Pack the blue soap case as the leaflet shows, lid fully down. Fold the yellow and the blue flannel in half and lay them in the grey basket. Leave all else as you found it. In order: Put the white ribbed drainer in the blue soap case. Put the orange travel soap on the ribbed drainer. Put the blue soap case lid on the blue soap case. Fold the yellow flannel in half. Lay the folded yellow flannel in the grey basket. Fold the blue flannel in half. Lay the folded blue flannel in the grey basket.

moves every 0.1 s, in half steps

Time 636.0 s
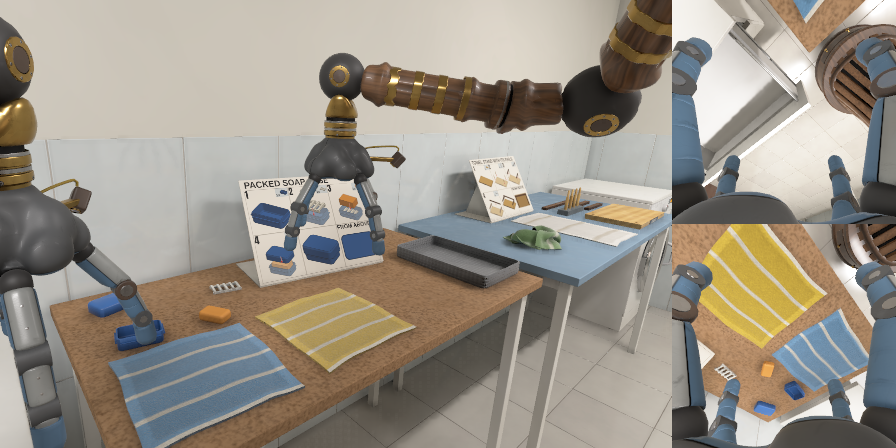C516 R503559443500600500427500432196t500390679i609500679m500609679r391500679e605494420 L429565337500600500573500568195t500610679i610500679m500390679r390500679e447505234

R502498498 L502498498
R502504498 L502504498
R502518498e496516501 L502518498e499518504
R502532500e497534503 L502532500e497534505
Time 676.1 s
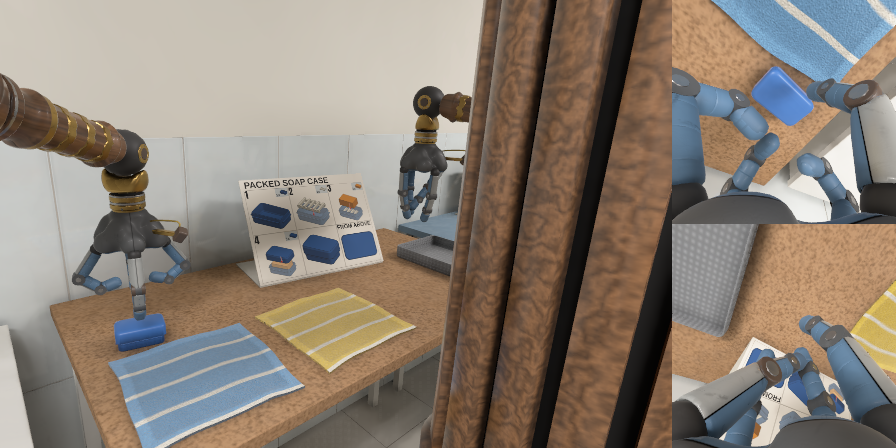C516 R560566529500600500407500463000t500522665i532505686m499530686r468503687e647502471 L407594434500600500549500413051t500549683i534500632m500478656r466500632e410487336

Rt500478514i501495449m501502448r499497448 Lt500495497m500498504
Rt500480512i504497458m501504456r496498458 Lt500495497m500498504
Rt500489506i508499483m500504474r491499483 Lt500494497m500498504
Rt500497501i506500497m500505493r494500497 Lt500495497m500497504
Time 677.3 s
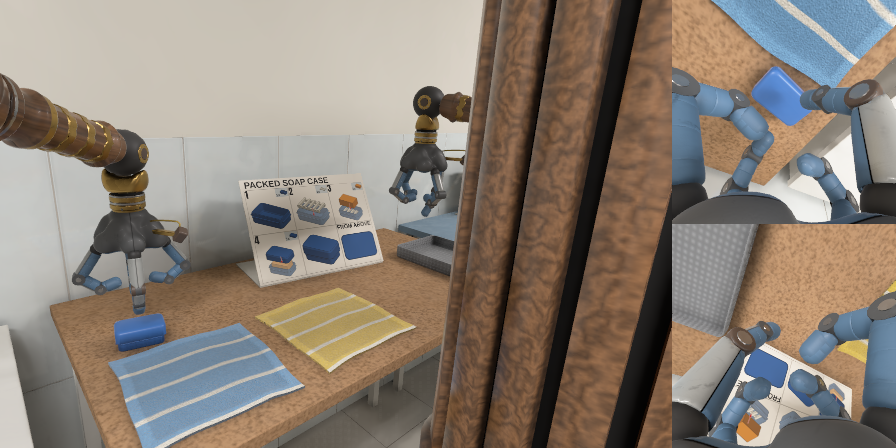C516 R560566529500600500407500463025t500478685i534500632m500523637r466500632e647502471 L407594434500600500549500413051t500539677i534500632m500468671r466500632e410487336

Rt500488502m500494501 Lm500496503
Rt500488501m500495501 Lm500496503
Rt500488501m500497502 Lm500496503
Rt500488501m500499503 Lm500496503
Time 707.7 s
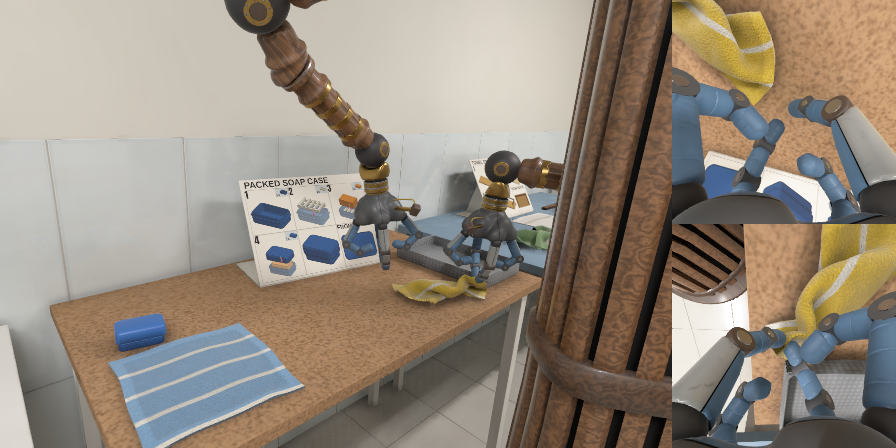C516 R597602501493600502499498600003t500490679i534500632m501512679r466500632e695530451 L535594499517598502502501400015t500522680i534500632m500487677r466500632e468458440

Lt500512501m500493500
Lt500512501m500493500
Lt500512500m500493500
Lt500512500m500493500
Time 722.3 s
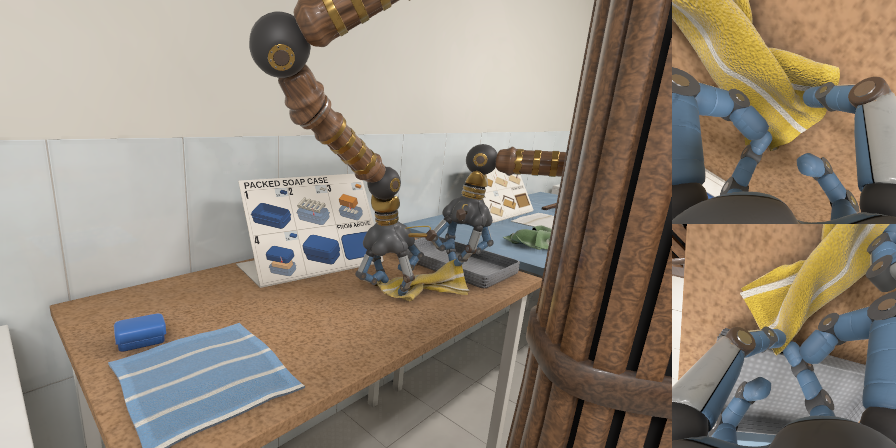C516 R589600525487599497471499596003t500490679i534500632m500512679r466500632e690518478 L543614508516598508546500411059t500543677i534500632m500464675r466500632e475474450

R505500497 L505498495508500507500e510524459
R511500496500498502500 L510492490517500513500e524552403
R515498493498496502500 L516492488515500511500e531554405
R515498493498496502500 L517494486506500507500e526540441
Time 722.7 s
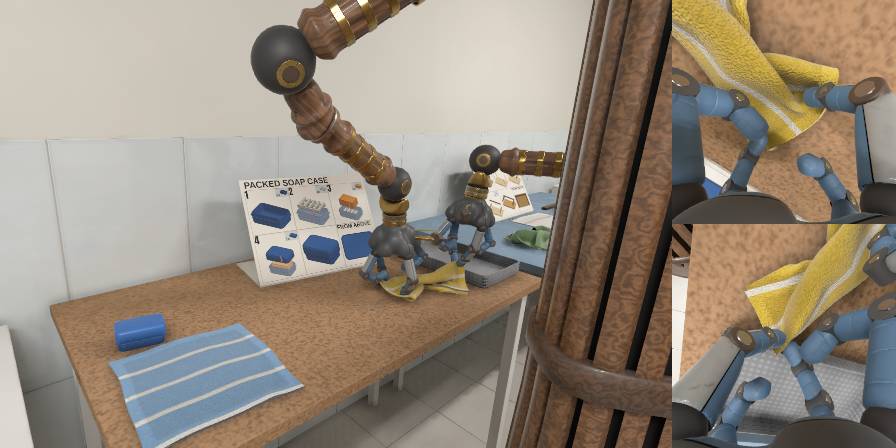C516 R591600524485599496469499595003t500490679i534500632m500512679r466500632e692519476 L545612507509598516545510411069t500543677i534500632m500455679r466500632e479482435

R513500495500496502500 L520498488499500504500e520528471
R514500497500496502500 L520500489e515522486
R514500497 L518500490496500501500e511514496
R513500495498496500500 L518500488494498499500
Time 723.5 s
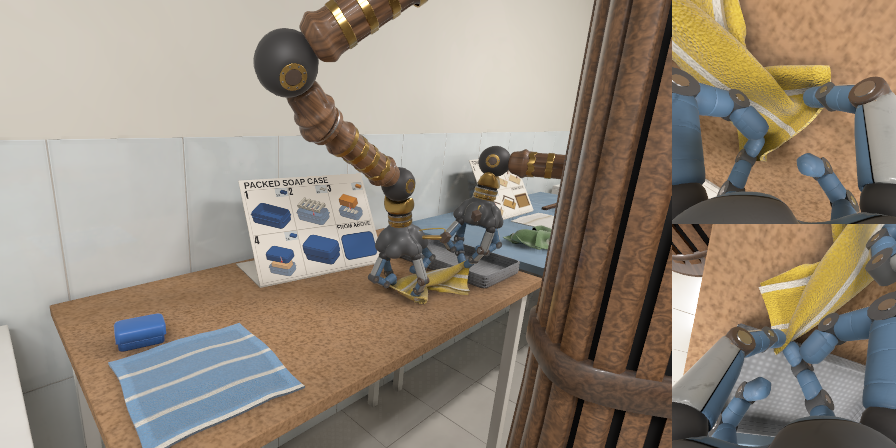C516 R595601523484599495464499593003t500490679i534500632m500512679r466500632e696521473 L550613503515598509549501413074t500544677i534500632m501450679r466500632e480483436

hold
hold
hold
hold
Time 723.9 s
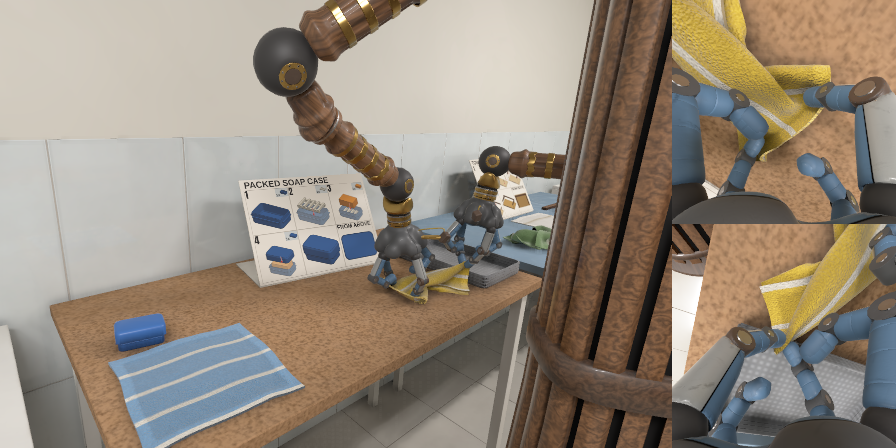C516 R596601523484599495464499593003t500490679i534500632m500512679r466500632e696521473 L550613503515598509549500413074t500544677i534500632m502450679r466500632e480483436

L503504495498500500500
L503506495500500502500e507510494
Le505510495
hold
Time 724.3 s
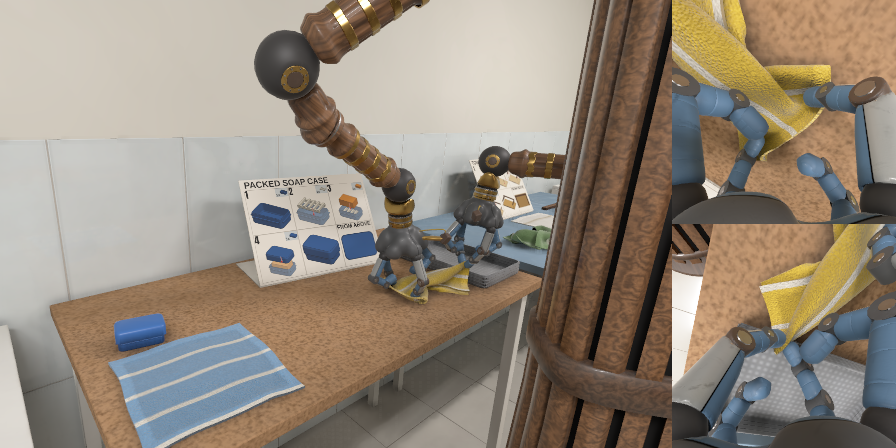C516 R596601523484599495464499593003t500490679i534500632m500512679r466500632e696521473 L550613503514598510549502413074t500544677i534500632m501450679r466500632e481484434

hold
hold
L503504495t500489501m499508501
Lt500495505m499506502
Lt500495505
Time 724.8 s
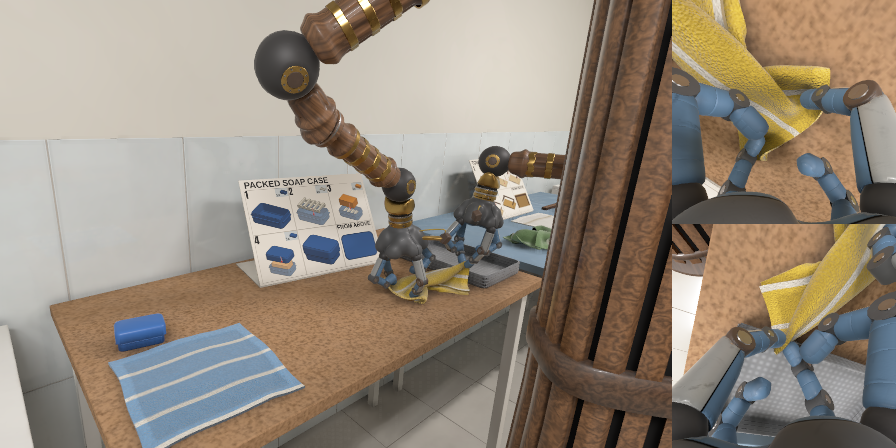C516 R596601523484599495464499593003t500490679i534500632m500512679r466500632e696521473 L550613503514598511549502413067t500537679i534500632m501451680r466500632e481484434

Lt500495504m499506502
Lt500495504
Lt500494503m499506501
Lt500490501m499506501
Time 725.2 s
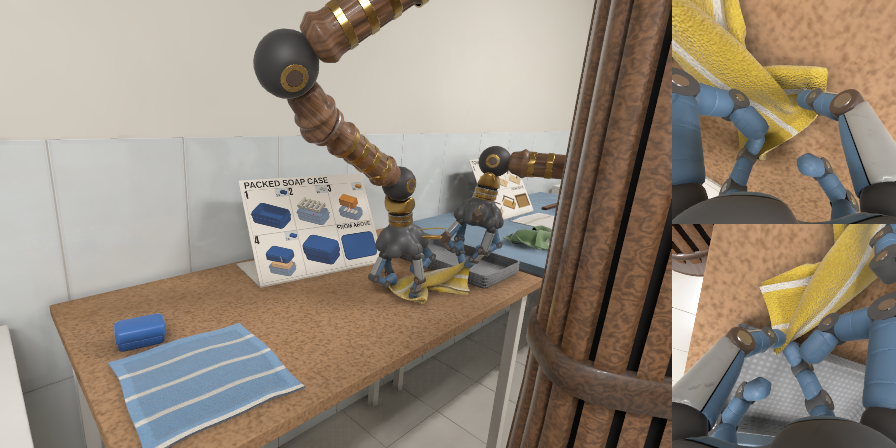C516 R596601523484599495464499593003t500490679i534500632m500512679r466500632e696521473 L550612502514598510549502413065t500534684i534500632m502450683r466500632e480484434

Lt500486498m498506501
Lt500483496m498506501
Lt500480493m499507501
Lt500484494m499507501
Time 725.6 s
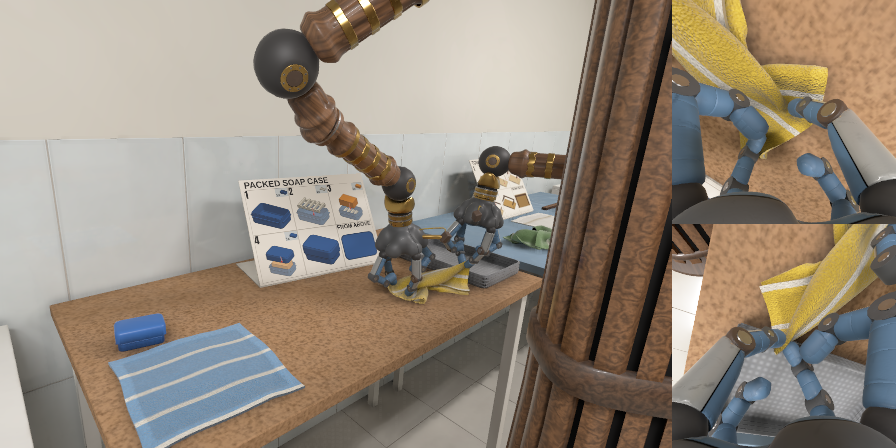C516 R596601523484599495464499593003t500490679i534500632m500512679r466500632e696521473 L550612503514598511549503413045t500518681i534500632m501453684r466500632e480484434

Lm499507501
Lt500494497
Lt500498499m499507501
Lm499508500
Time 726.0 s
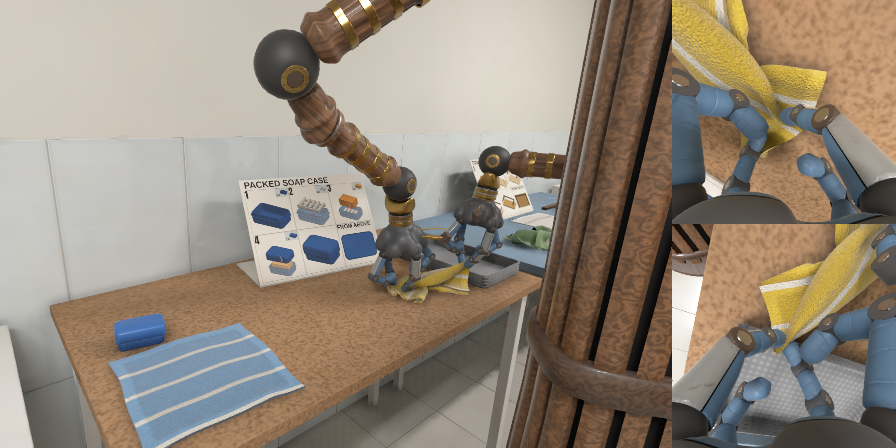C516 R596601523484599495464499593003t500490679i534500632m500512679r466500632e696521473 L549612503513598512549504413033t500507677i534500632m501454685r466500632e481484433

hold
Lm499509499
Lm499510499
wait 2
Lm499510499
hold
Lm499511499
L506512490m499511498
L506506490m499512498
L506500490
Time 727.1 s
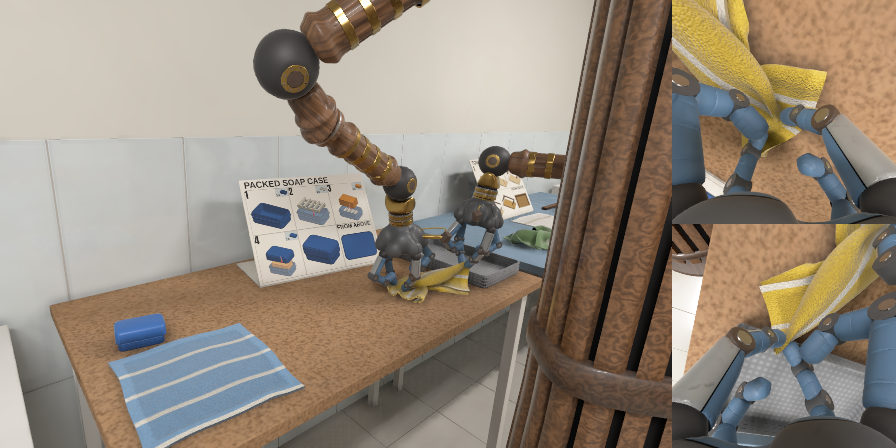C516 R596601523484599495464499593003t500490679i534500632m500512679r466500632e696521473 L549612503513598512549504413031t500507677i534500632m501457686r466500632e481484432

L505494493m499512498e490484529
R502498498 L502480498m499511497e483472534
L502466500m500511497e480466529
L502458498m500511497e478464523
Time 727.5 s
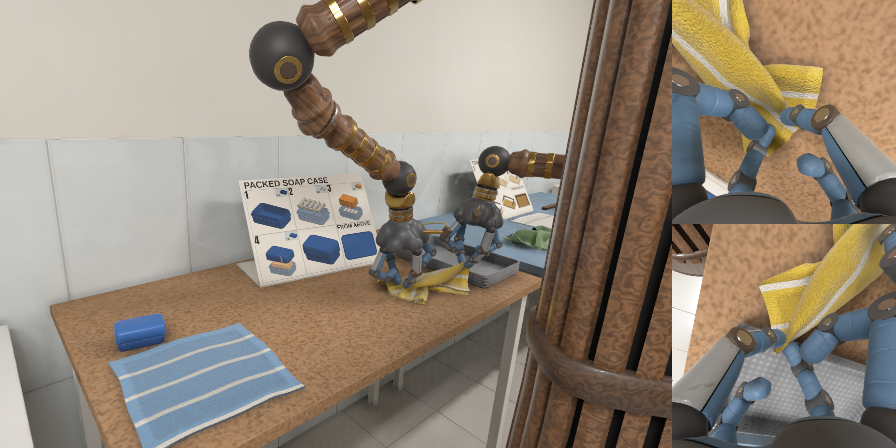C516 R595601523484599495464499593003t500490679i534500632m500512679r466500632e696521473 L550608502514599509549501413016t500507677i534500632m500472683r466500632e478480437

L503458497m500510497e476458530
L502466498m500510497e480462531
Lm500510497e490478521
L502496498m500510496
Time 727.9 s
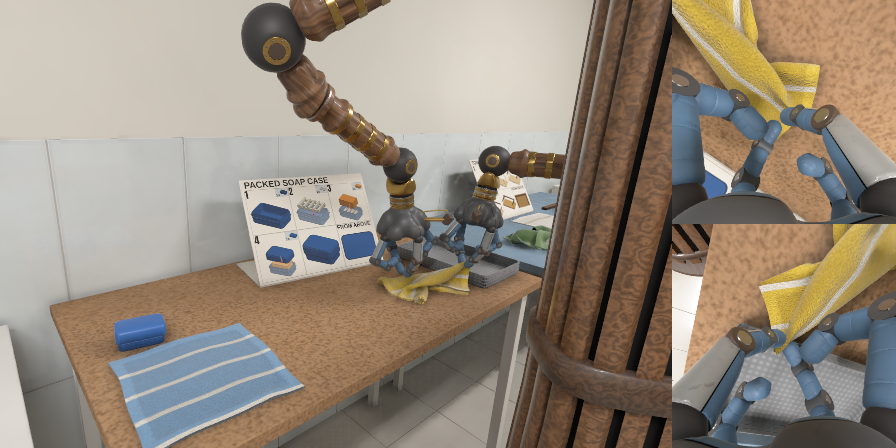C516 R595601523484599495464499593003t500490679i534500632m500512679r466500632e696521473 L550601502515599509549501413004t500507677i534500632m500484679r466500632e474473441

Lm500510496
Lm500510495
hold
R502496498500502500500 L500498498
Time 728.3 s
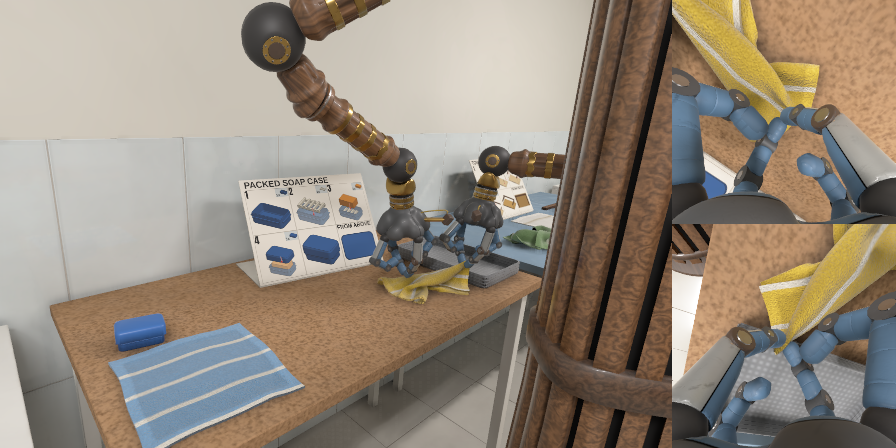C516 R595601523484599495464499593003t500490679i534500632m500512679r466500632e696521473 L550602502515598509549501413000t500508678i534500632m500491677r466500632e474473441

R498476492500512500500 L490494500503504493500e492486493
R496450489500524502500 L479490498503510487500e484470485
R493436485500530500500 L469486499505514485500e480458484
R493434485500530500500 L465484497506514482500e479452486
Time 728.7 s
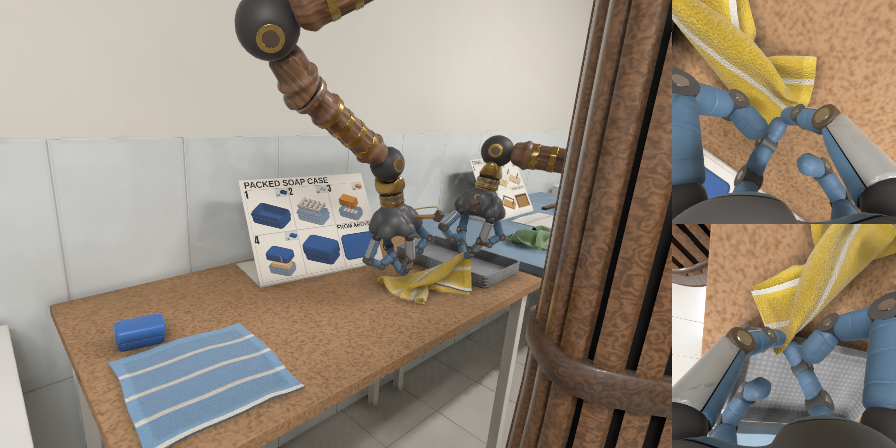C516 R594592521483598497479499598003t500490679i534500632m500512679r466500632e696522470 L546600502523597510543499410000t500508678i534500632m500492676r466500632e471467438

R488436484500528500500 L463484500508514482500e479452490
R486436485500528500500 L465484501508516482500e482456494
R484438485500528500500 L467484501506516482500e487462499
R484442485500528500500 L472486502506514480500e490468502
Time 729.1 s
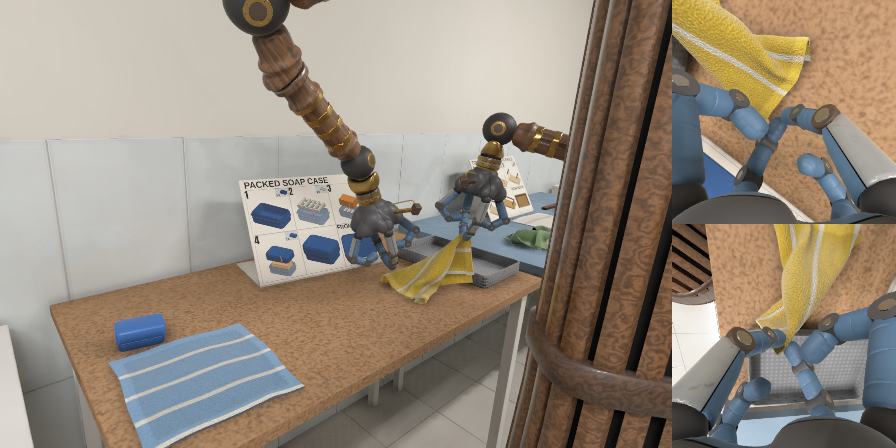C516 R591578519482598501501499600003t500490679i534500632m501512679r466500632e695523468 L538596503537592512532499405000t500508678i534500632m500492676r466500632e468458436

R484450485498530502500 L476486503506514480500e493478506
R484456485498534502500 L480488504506516482500e497492495
R484458485498534502500 L483486506506516482500e505514476
R480456484498534502500 L489486504504516481500e512532463
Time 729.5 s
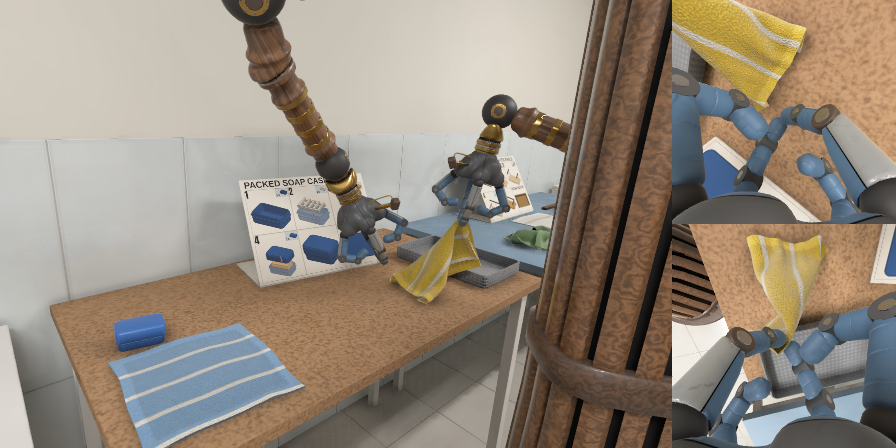C516 R587567516482598505525500597003t500490678i534500632m502512679r466500632e691524467 L534594504550586511521500402000t500508678i534500632m500492676r466500632e467456434

R480454484498534502500 L493488506504516479500e516542470
R476450483499534504500 L495490507502514479500e515540486
R476450483497534505500 L496490511500514480500
R476450483497534505500 L499488513500516480500
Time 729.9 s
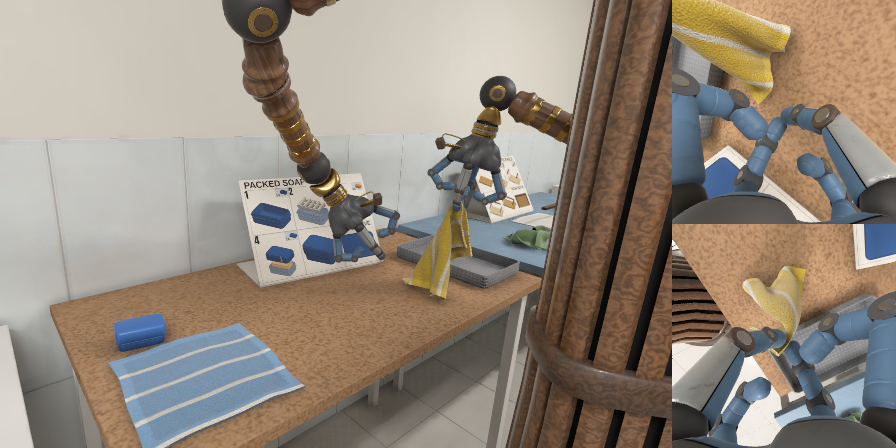C516 R582557513481598508550503587003t500490678i534500632m502512679r466500632e686523468 L532591506564577506510499401000t500508678i534500632m500492676r466500632e470464430

R478452484498534502500 L501488512500516482500
R480456484498534502500 L503488512500514482500
R483462485497534505500e477492515 L505488513500514480500
R485468487497534505500e478492513 L505488513500514480500
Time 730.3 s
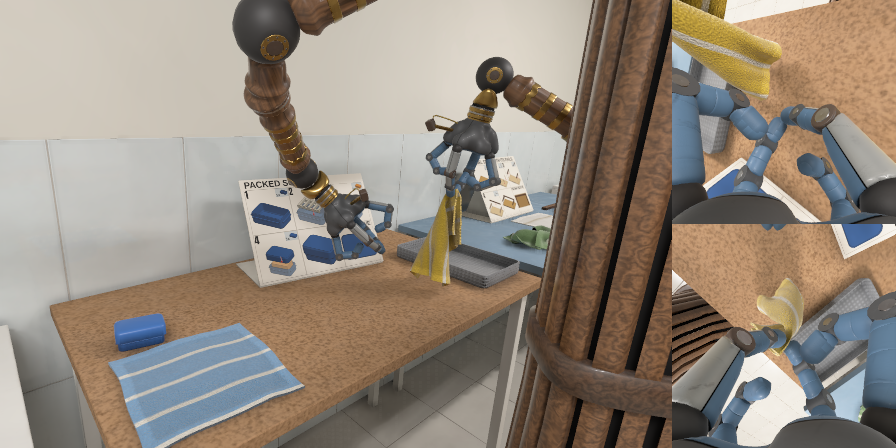C516 R577548510481598511571506571003t500490678i534500632m503512679r466500632e681521470 L533588509575566498499498400000t500508678i534500632m500492676r466500632e473471434

R485470489497534503500e474490512 L505488515500514480500
R485468487497534503500e472490510 L507490515500514482500
R485470487497534503500e472490510 L507492513500514482500
R485472487497534503500 L509490512500514482500
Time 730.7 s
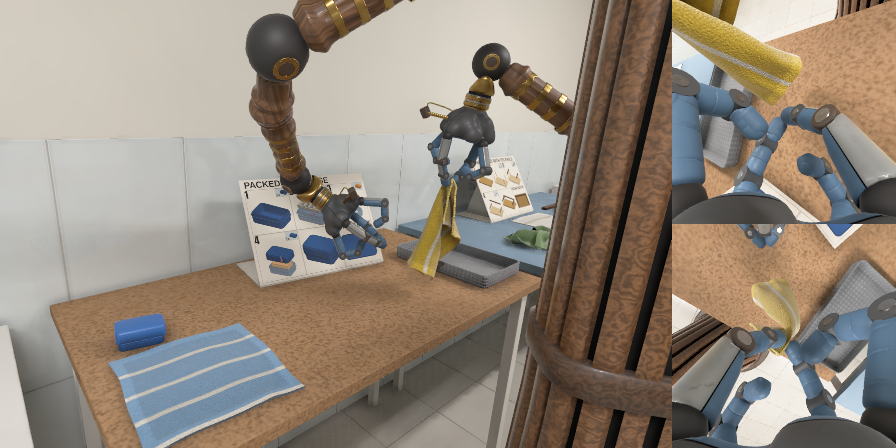C516 R573541508482598513586509549003t500490678i534500632m503512679r466500632e675520472 L534586513583554489488499401000t500508678i534500632m500492676r466500632e477478442

R487476488497532503500 L508492509501512484500
R492480490497528503500 L506494507500510490500
R497488495498518502500
L504496499500502498500
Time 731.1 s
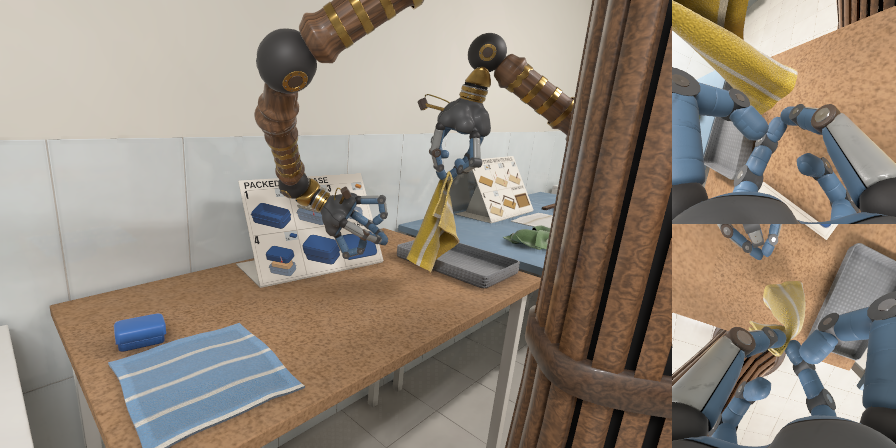C516 R571537507483598514594512531003t500490679i534500632m503512679r466500632e671519472 L535584514587547483481500402000t500508678i534500632m500492676r466500632e479481449

hold
R501498496
hold
R502498498 Lt500507501m500493502
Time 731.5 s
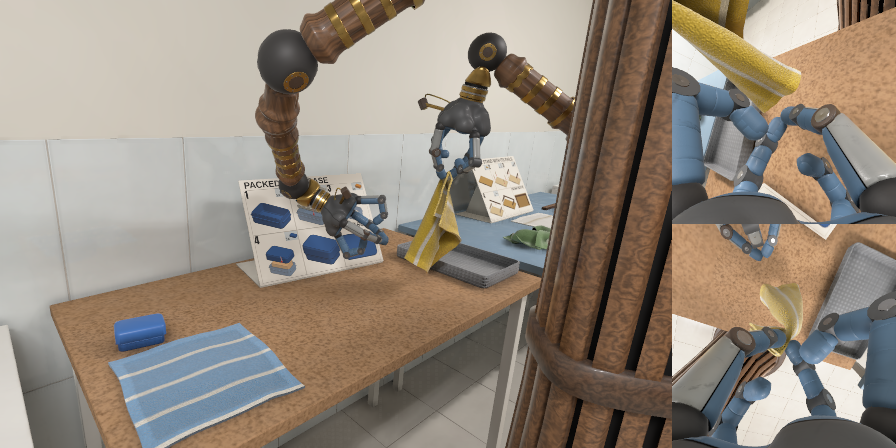C516 R571537506483598514594512530003t500490679i534500632m503512679r466500632e671519472 L535584514587546483480500402000t500508678i534500632m500492676r466500632e479481449

Lt500512503m500493501
Lt500512503
Lt500512502m500493501
Lt500512501m500493500
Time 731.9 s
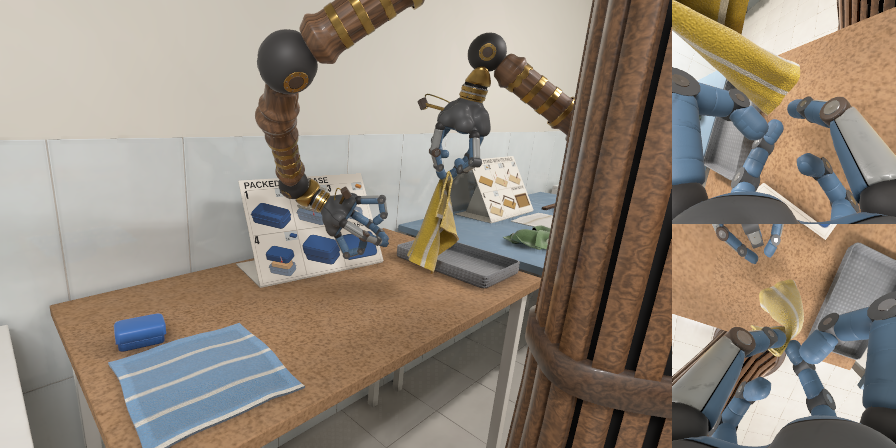C516 R571537507483598514594512531003t500490678i534500632m503512679r466500632e671519472 L535584514587546483480500402017t500521681i534500632m500485677r466500632e479481449

Lt500512501m500493500
Lt500512501m500493500
Lt500512500m500493500
Lt500512500m500493500
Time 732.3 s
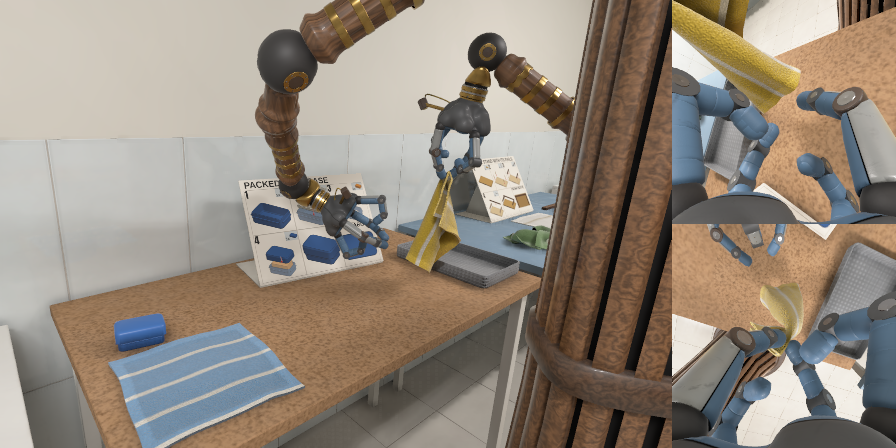C516 R571537507483598514594512531003t500490678i534500632m503512679r466500632e671519472 L535584514587546483480500402037t500534681i534500632m500478677r466500632e479481449

Lt500512499m500493500
Lt500512499m500493499
Lt500507498m500493500
Lt500501498m500492500
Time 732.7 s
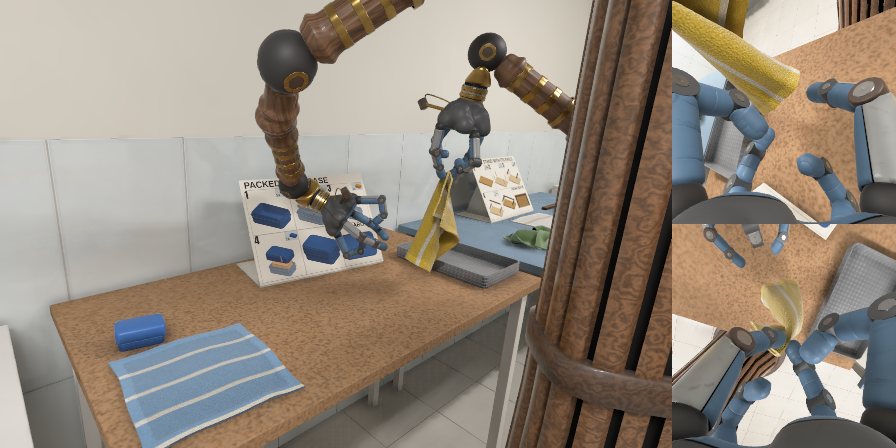C516 R571537507483598514594512531003t500490678i534500632m503512679r466500632e671519472 L535584514587546483481500402061t500550680i534500632m500469676r466500632e479481449

Lt500497497m500490501
Lt500496498m500490501
Lm500489502
Lt500499500m500489502
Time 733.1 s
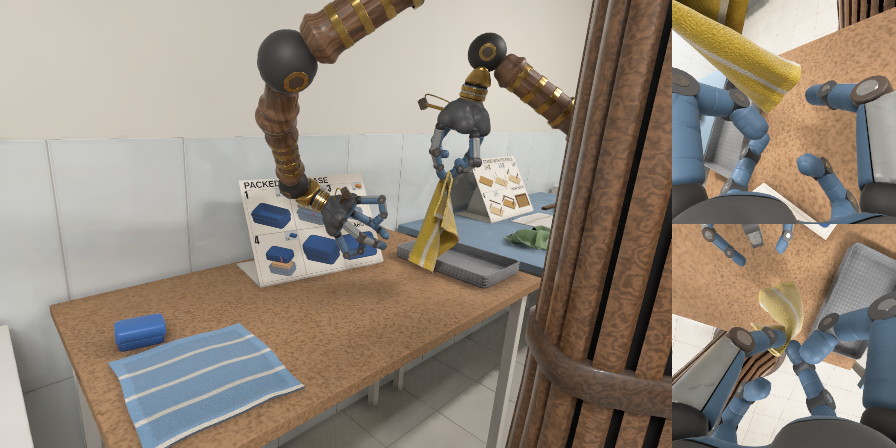C516 R571537507483598514594512531003t500490678i534500632m503512679r466500632e671519472 L535584514587546483481500402069t500547677i534500632m500458678r466500632e479481449

Lt500501500
hold
hold
hold
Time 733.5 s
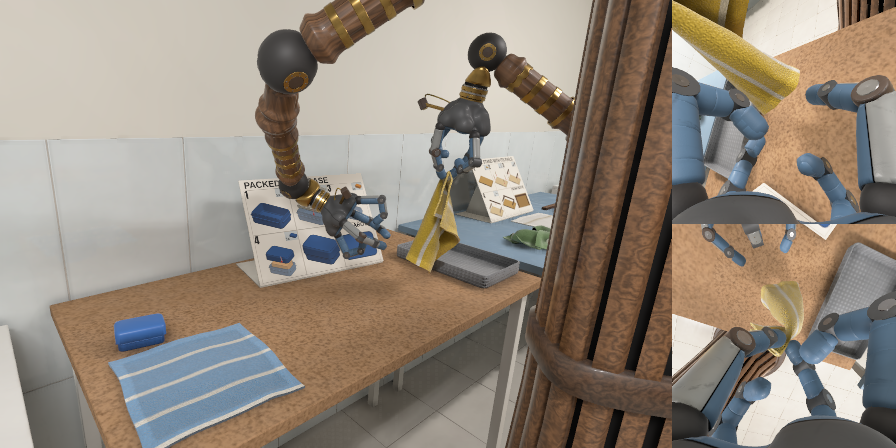C516 R571537507483598514594512531003t500490678i534500632m503512679r466500632e671519472 L535584514587546483481500402077t500547677i534500632m500450679r466500632e479481449

hold
Lt500502501
hold
Lt500502501
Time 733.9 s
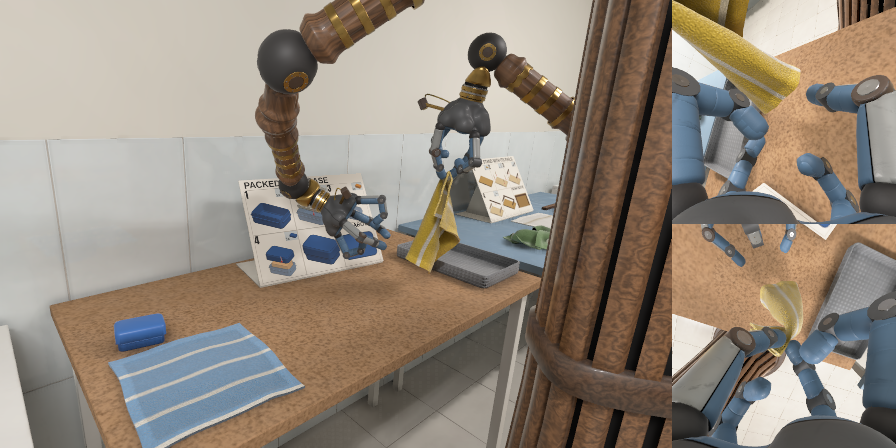C516 R571537507483598514594512531003t500490678i534500632m503512679r466500632e671519472 L535584514587546483480500402078t500548678i534500632m500450679r466500632e479481449

hold
hold
hold
hold
hold
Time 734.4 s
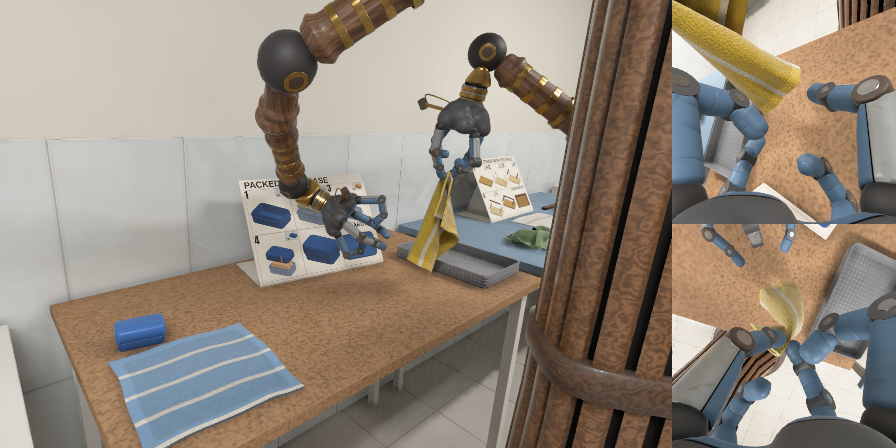C516 R571537507483598514594512531003t500490678i534500632m503512679r466500632e671519472 L535584514587546483480500402080t500550679i534500632m500450679r466500632e479481449

hold
hold
hold
hold
Lt500508500m500493500
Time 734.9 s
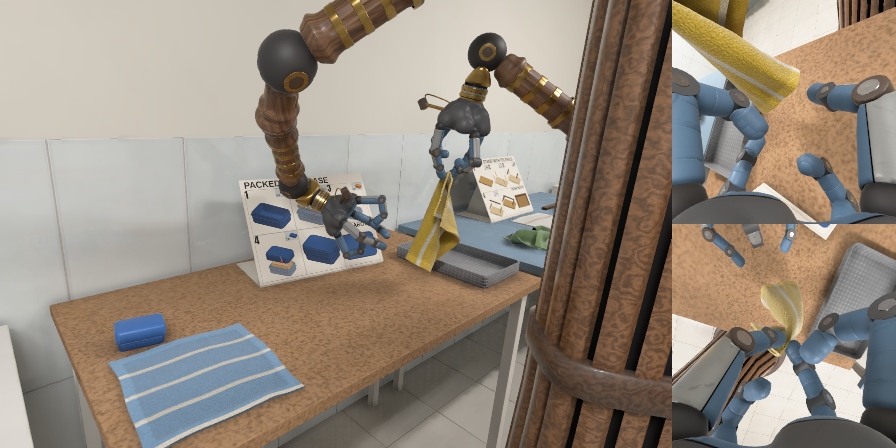C516 R571537507483598514594512531003t500490679i534500632m503512679r466500632e671519472 L535584514587546483481500402080t500550679i534500632m500450679r466500632e479481449

Lt500510500m500491500
Lm500491500
hold
hold
hold
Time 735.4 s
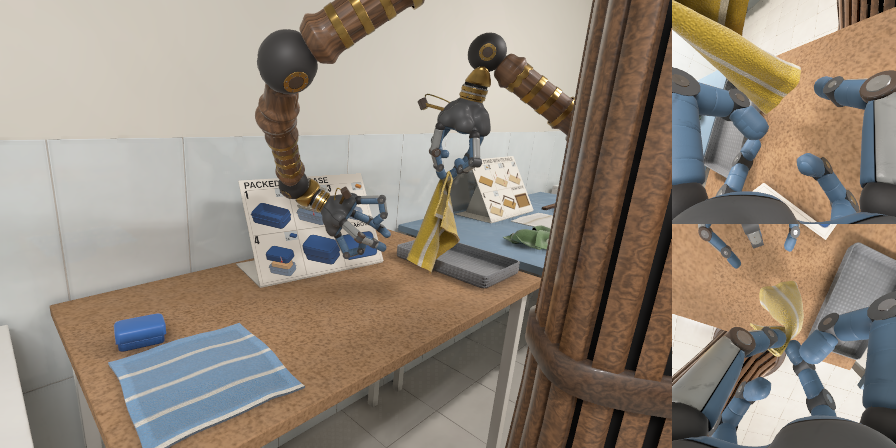C516 R571537507483598514594512531003t500490679i534500632m503512679r466500632e671519472 L535584514587546483481500402099t500559679i534500632m500441679r466500632e479481449

hold
hold
hold
hold
hold
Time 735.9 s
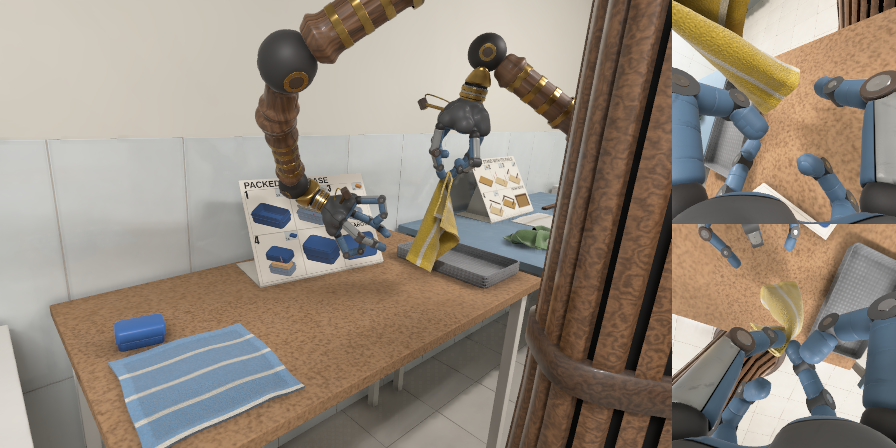C516 R571537507483598514594512531003t500490678i534500632m503512679r466500632e671519472 L535584514587546483481500402099t500559679i534500632m500440679r466500632e479481449

L520498498502496498500
L540500497501494494500e507510494
L548500496499492494500e509516492
L546500496499492494500e512518487
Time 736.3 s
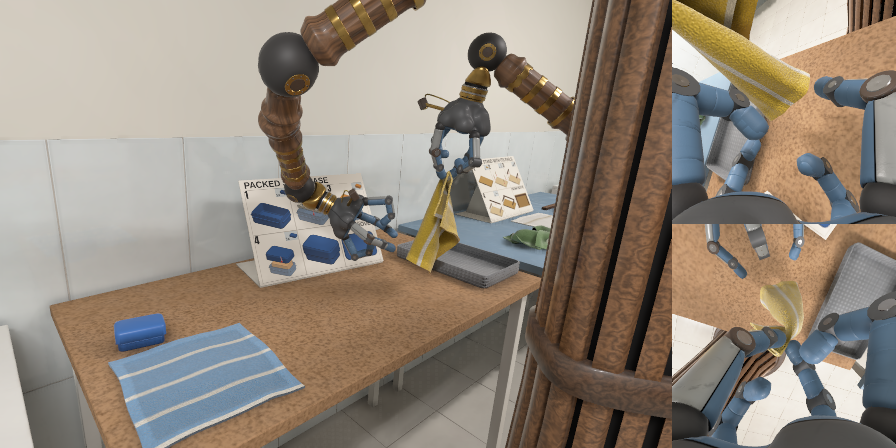C516 R571537506483598514594512531003t500490678i534500632m503512679r466500632e671519472 L541584514589543486484501401099t500559679i534500632m500440679r466500632e480483447

L544504495499494496500
L540504494499496496500
L534506495
L529508494
